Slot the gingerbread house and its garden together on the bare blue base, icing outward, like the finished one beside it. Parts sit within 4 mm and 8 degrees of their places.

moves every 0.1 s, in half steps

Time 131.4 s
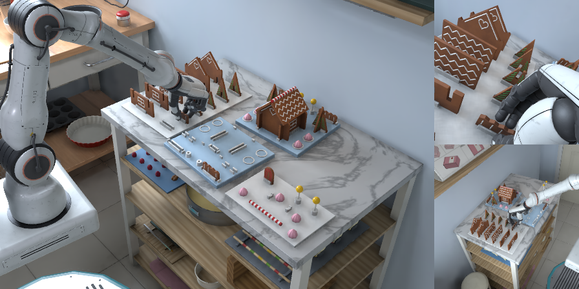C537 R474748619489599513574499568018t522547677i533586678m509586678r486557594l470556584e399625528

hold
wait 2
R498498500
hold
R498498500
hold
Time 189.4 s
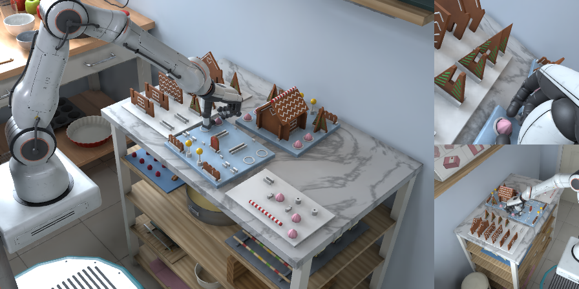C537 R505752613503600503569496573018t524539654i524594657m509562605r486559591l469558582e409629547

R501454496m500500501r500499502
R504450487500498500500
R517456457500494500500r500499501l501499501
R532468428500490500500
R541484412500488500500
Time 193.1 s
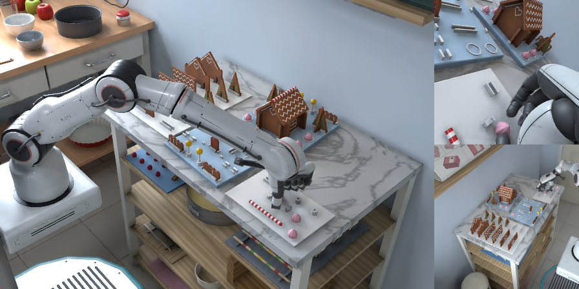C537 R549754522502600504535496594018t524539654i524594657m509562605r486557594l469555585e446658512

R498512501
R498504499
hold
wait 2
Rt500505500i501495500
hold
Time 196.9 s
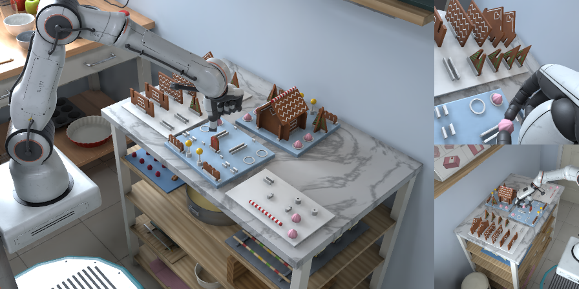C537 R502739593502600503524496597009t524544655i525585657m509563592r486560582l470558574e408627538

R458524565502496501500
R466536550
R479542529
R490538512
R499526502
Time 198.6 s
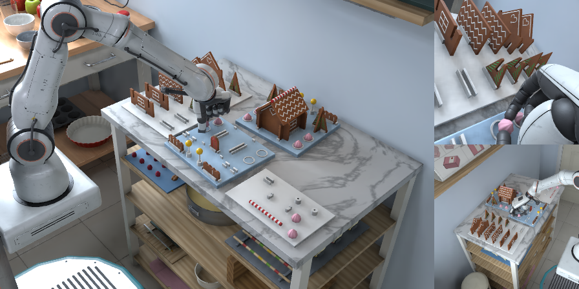C537 R494750605502600504523496597008t525544655i525586657m509562596r486558585l470557577e410628542

R500502500
R500508500
R500510500499498502500
R500508500
R500508500
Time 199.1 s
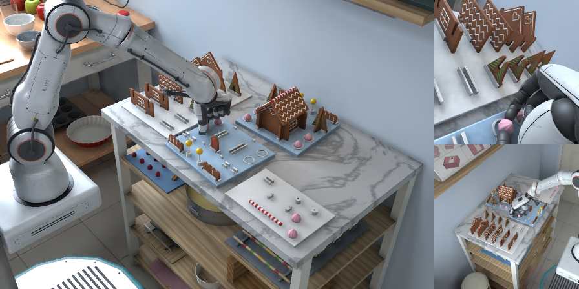C537 R494753605501600504522496597008t525544655i525586657m509562596r486558585l470557577e412629543

R498506499
R498504499
hold
hold
hold
Rt500502499i501498499m500500501
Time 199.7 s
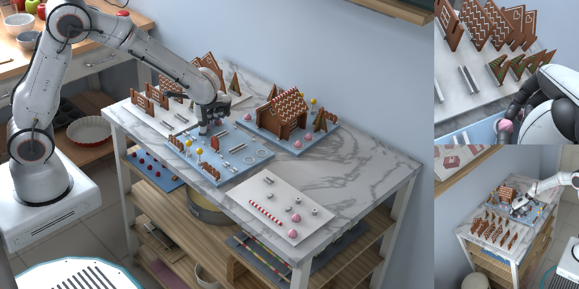C537 R494754605501600504522496597008t525544655i525585657m509562596r486558585l470557577e413630543

Rt500501500i500499500m500500501
Rt500499500i500501500m500500499
Rt500499500m500500499
Rt500498500i499502500
Rt500497500i499503500
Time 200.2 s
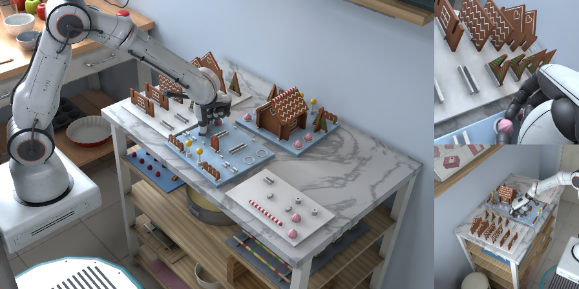C537 R494754605501600504522496597010t525543655i525587657m509562595r486558585l470557577e413630543

Rt500494500i499508500m500500502r500500501l500500501
Ri499509500m500500506r500500503l500499503
Rt499496500i499505499m500500507r500501504l501498504
Rt500501500m500500506r499501504l501498504
R499496498i500499500m500500504r500500503l501499503
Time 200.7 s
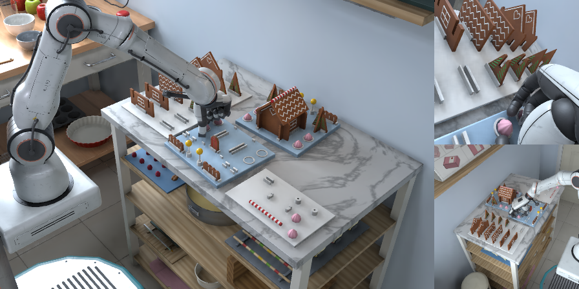C537 R494754605501600504522496597020t524537655i524595656m509562602r486559589l470555581e413630543

R499482498i500499500r500500503l500500502
R499464498t500501500m500500502r500499502l500500502
R499448496r500499502l500501502
R503440488500502500500
R518442460500508500500r500499501
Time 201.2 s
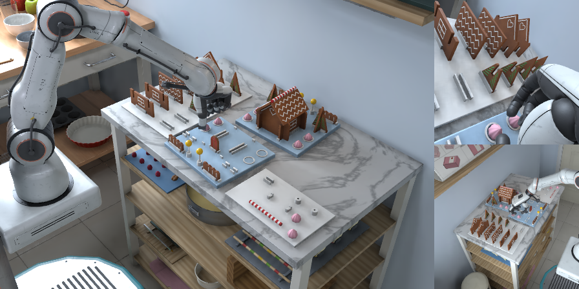C537 R495744604501600504523496597018t525539655i524594656m509561605r486558593l470555585e407627541

R534450429500512500500r500499501
R541470410500514500500
R546488401500514500500
R547502399499514502500
R547508399499516502500
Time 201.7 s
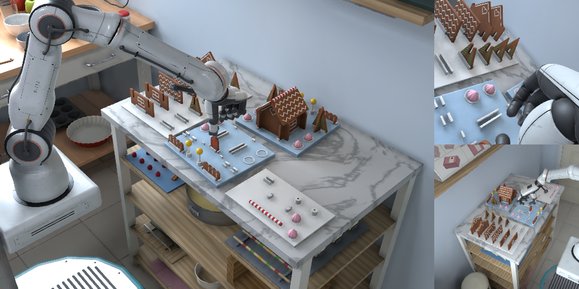C537 R506737580502600505535495594018t525539655i524594656m509561605r486557594l470556585e407627535

R546510401498516499500
R547508399498516499500
R546508401498516499500
R546508403498516499500
R546508401498516499500
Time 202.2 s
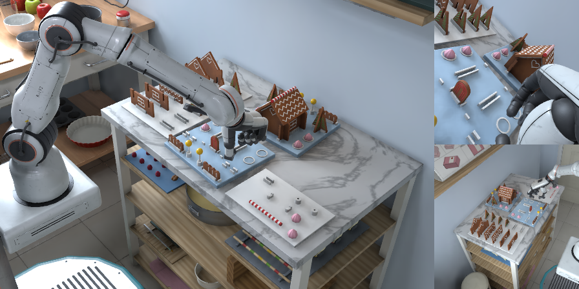C537 R520739553502600505549495587018t525539655i524594656m509561605r486557594l470556585e415630528

R546508401498514499500
R546508403498514499500
R546508401499516498500
R546508403499516498500
R546508401498516499500
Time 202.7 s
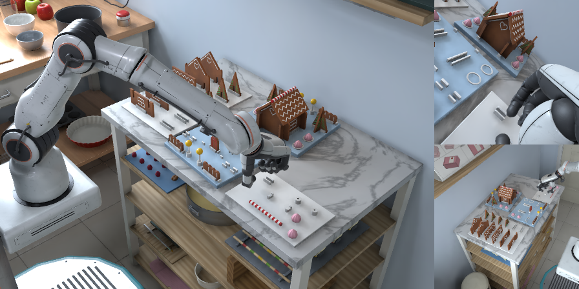C537 R534741526502600505561495579018t525539655i524594656m509561605r486557594l470556585e425637518

R546508403498516499500
R545506405497516497500
R545506405497516497500
R544508407499516498500
R543510413499514498500
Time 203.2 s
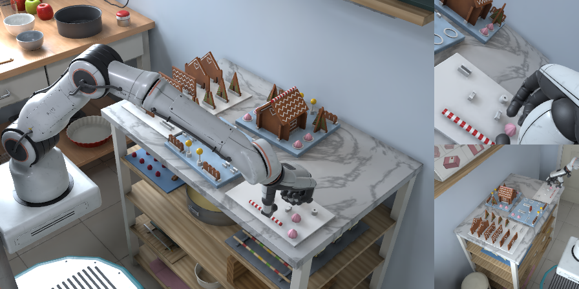C537 R547744499503600504572495569018t525539655i524594656m509561605r486557594l470556585e435647507

R535512423499512498500
R524516447499510498500
R512516472
R506510493
hold
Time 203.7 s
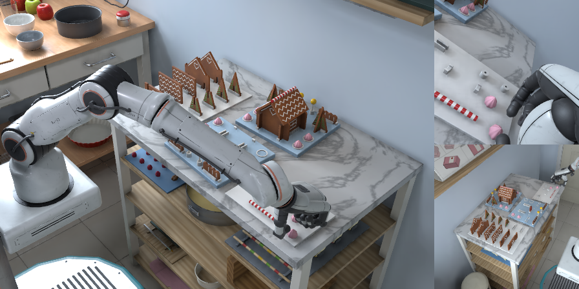C537 R554748487504600504576495564018t525539655i524594656m509561605r486557594l470556585e440655501

hold
R498498501
hold
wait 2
R498496501
hold
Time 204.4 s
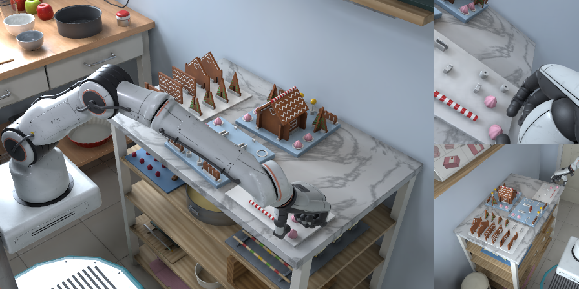C537 R554748487504600503576495564018t525539655i524594656m509561605r486557594l470556585e440655501

R498498501
hold
hold
R499512502499502502500
R499526504
R499532504
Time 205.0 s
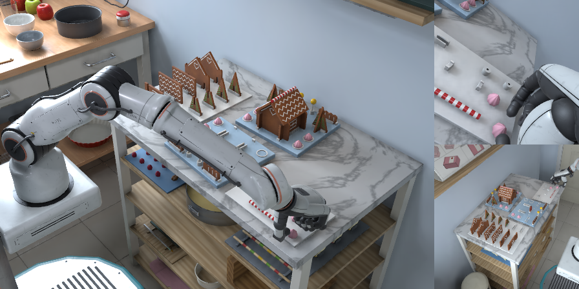C537 R554752487503600503577496564018t525539655i524594656m509561605r486557594l470556585e440656501

R499530502
R498522499
R498512501499500498500
R498504501
hold
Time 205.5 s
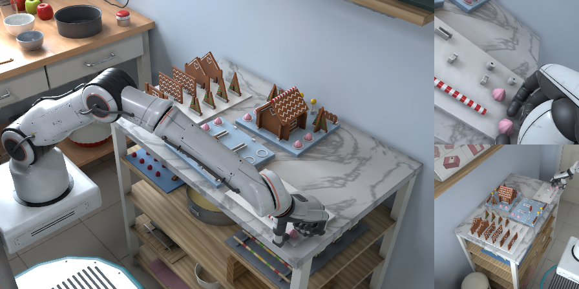C537 R554756487504600503577495564017t524539655i524594656m509561605r486557594l470556585e441657501

hold
Rt500505500i501495500
hold
Rt500504500i501495500
Rt500502500i500495500
Ri500495500
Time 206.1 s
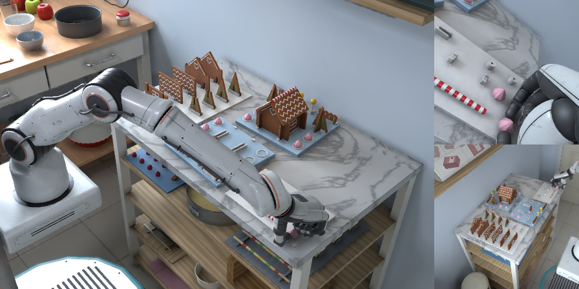C537 R554756487504600502577495564010t524544654i525588657m509561605r486557594l470556585e441657501

Rt500502500i500495500
Rt500499499i500499499
Rt500502498i500498498m500500496r500501496l501500497
Rm500499495r500500496
Rt501504499i501496499r500500496l501501496
Rm500500495r500500496l501501496
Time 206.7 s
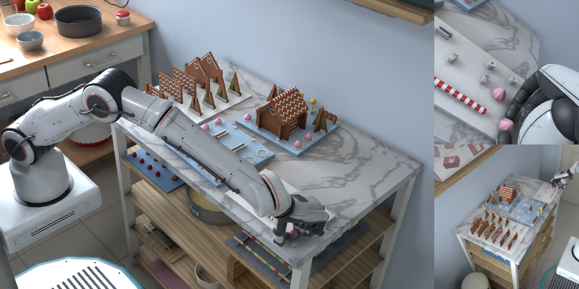C537 R554757487504600503577495564009t524544653i525586656m509561601r486557590l470556582e441657501

Rm500500495r500500496
Rt500503500r500501496l500501497
R498494501t500502500i500498500m500501497l500501497
R498486501r499502498
R497472510m500501500l500499500
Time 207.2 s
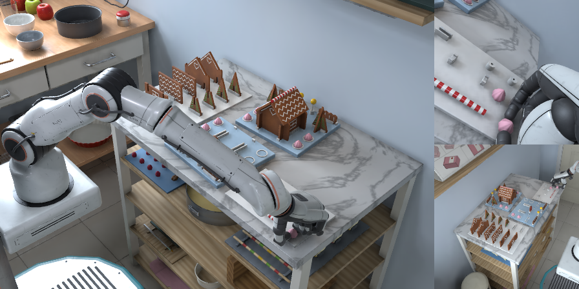C537 R554756487504600503577495564009t525544654i525586657m509562595r486558585l470558577e441657501

R495458524r499501500l500499501
R492458550
R487470580
R484484597
R481492605t500503499i500496498
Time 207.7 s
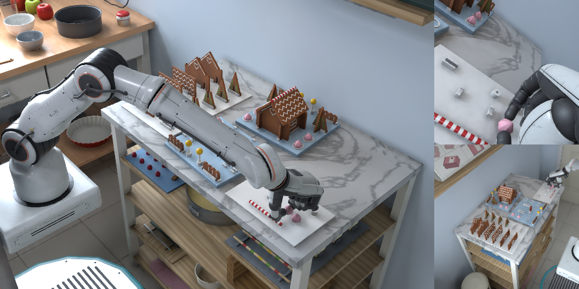C537 R551747503504600502577495563009t525544654i525586657m509562596r485559585l469557577e436647510

R481496607t500504499
R481498607i501496498m500501499r500500499l501501499
R481498605m500501498r500501498l501501498
R482498603m500501497r500501497
R481498605t500504499l500501498
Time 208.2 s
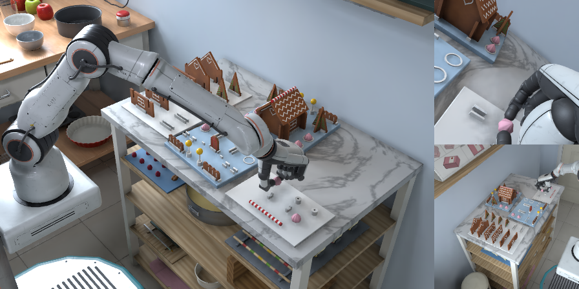C537 R546747532504600502577496563009t524544654i525586657m509563594r486560583l469558576e430639522

R481498607m500500498
R482496603
R482498603
R482500597
R481504590
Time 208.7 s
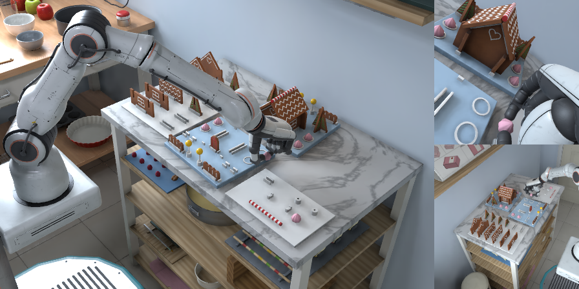C537 R541748561504600502577496563009t524544655i525586657m509563592r486560582l469559575e426636532

R488506569
R491512543
R496512520t501504499
Rt501503499i500497499m500500501r500500501l501499501
R498498499m500499503r500500502l501499502
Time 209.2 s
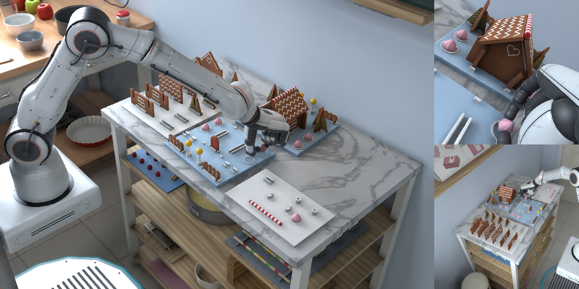C537 R539751572504600502577496564009t525544655i525586657m509563592r486560582l469559575e426636536

Rm500499504r500499502
Rr500499502l501499502
R498500499
R499502498
R499506498
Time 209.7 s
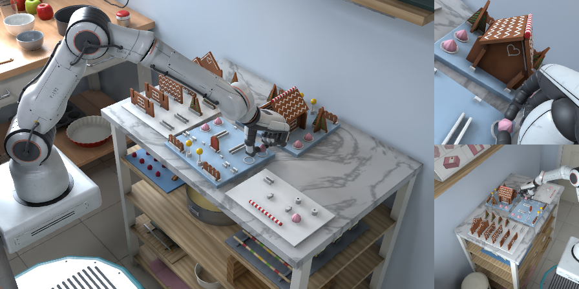C537 R539751571504600503577495564008t525544655i525586657m509562596r486559585l470557577e426636536

R499506498
R498508499
R498508499
hold
R498500499
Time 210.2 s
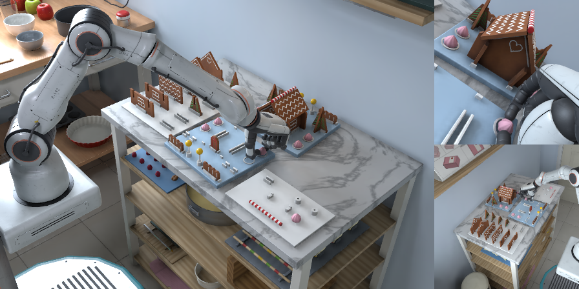C537 R539753571504600503577495564008t525544655i525586657m509562596r486559585l470557577e427637536

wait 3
Rt500501500i500499500
Rt500501500i500499500
Rt500499500i500501500
Rt500498500i500502500
Rt500497499i500503499
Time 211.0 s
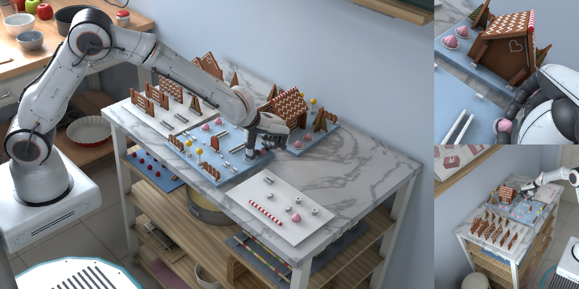C537 R539753571504600503577495564011t525543655i525587657m509562596r486559585l470557577e427637536

Rt500497500
Rt500496500i499506500m500500504r500500503l500500502
Rt500498500i499505500m500500506r500498504l501498504
Rm499500507r500498505
Rm499500505r500498504l501499504
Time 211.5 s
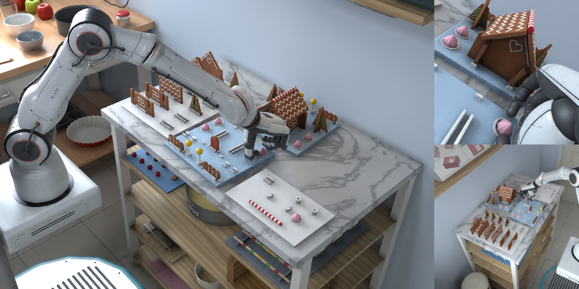C537 R539753571504600503577495564018t525539655i524594657m509562601r486557589l470555581e427637536

Rm500500504r500500503
Rm500500502r500500503l500500502
R498490499r500501502l500500502
R498476499
R500462494
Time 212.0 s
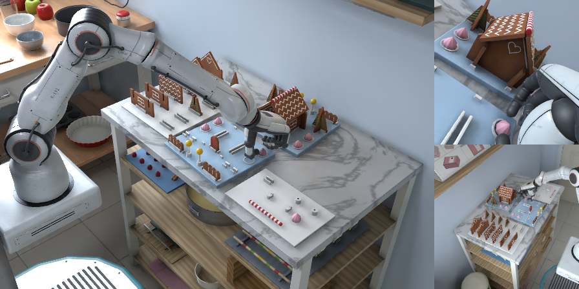C537 R539751571504600503577495564018t525539655i524594657m509562605r486557593l470555585e426636536

R501456482500498500500m500500501
R508464459500494500500
R515480427500492500500
R522494406501490502500
R524498397501490502500
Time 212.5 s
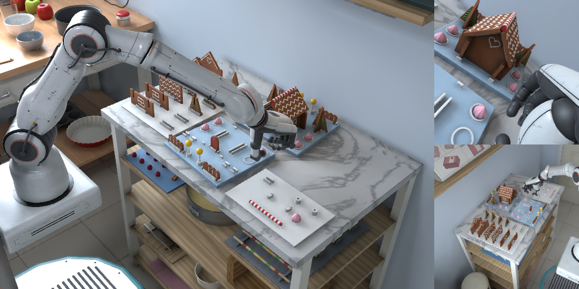C537 R543744557504600503573495568018t525539655i524594657m509561605r486557594l470555585e427637530

R524500397500490500500
R524500399500488500500
R524500399500488500500
R522502398500490500500
R523500396498490499500
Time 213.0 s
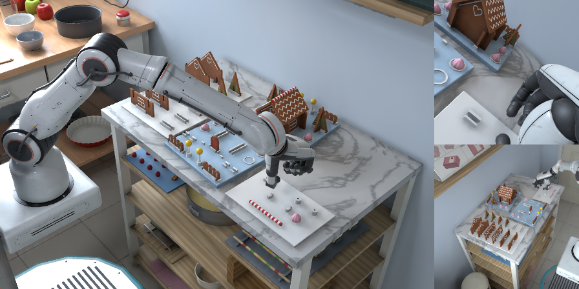C537 R551745528503600504565495576018t525539655i524594657m509561605r486557594l470555585e436646518

R524500399498490499500
R522500404500490500500
R519504414500492500500
R516510434500494500500
R508514461500496500500
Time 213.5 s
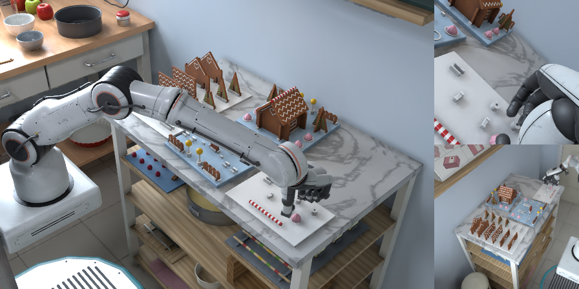C537 R557746504503600504558495581018t525539655i524594657m509561605r486557594l470555585e446660506

R503512482498498499500
R499504496
hold
hold
hold
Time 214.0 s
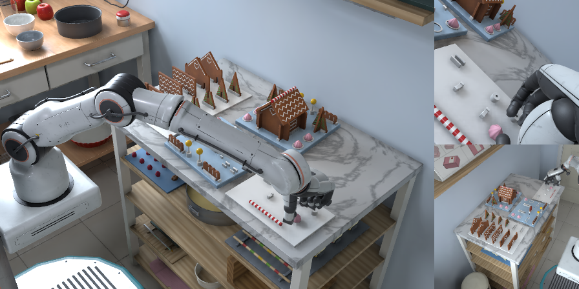C537 R558748501503600504558495582018t525539655i524594657m509561605r486557594l470555585e447662504

R499512502
R499526504
R497532503
R498528501
R496522499
